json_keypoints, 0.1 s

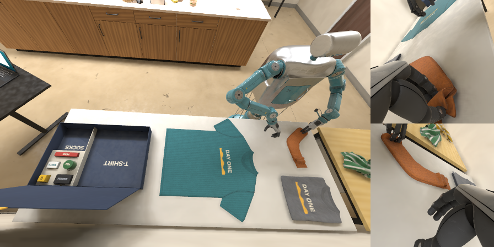R 356 -160 98, 0 0 -100, 68 73 0, 49, tips 15 15 124, 21 79 125, 4 78 125. L 330 217 18, 5 -9 -99, -48 87 -10, 15, tips 16 -31 125, 21 -59 126, 4 -63 125. Base. Camera 755 -926 1049, -48 11 -87, 11 99 6
{"right": {"points": [356.8, -159.3, 217.6, 333.0, -184.6, 97.7, 379.8, -134.5, 97.4], "thumb": [15.4, 15.0, 124.2], "index": [21.1, 78.5, 125.0], "middle": [4.2, 78.5, 125.3]}, "left": {"points": [324.2, 227.7, 137.4, 321.8, 232.1, 16.3, 338.7, 201.5, 19.9], "thumb": [15.6, -30.9, 124.7], "index": [20.8, -58.9, 125.6], "middle": [4.3, -63.0, 125.3]}, "base": [0.0, 0.0, 0.000]}

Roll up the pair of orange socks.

{"right": {"thumb": [15.3, 15.2, 124.2], "index": [21.2, 79.2, 125.0], "middle": [4.4, 79.0, 125.8]}, "left": {"points": [325.9, 225.1, 136.8, 325.7, 225.4, 16.1, 338.1, 203.0, 18.8], "thumb": [15.6, -35.9, 124.7], "index": [20.8, -53.0, 125.7], "middle": [4.3, -58.0, 125.3]}, "base": [-0.1, -0.1, 0.000]}
